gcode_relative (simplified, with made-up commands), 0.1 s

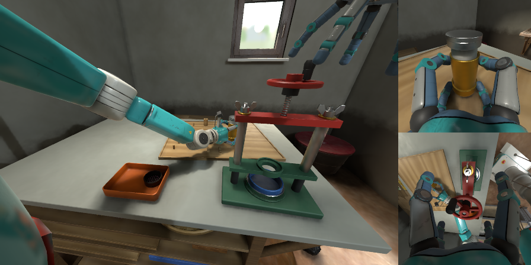R 515 44 348, 5 20 -98, -96 27 0, 126, tips 0 -73 123, 72 0 123, 0 72 123, -73 0 123. L 687 302 65, 98 -15 -14, -1 -72 70, 66, tips 0 37 122, 36 0 122, 0 -43 123, -42 0 123. Base. Head 39 26. Camera 149 58 334, 70 57 -44, 63 -78 0

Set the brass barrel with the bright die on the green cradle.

T2 G91 G1 X-2.3 Y-0.2 Z2.9 A0.0 B-0.2 C0.2 S51.4
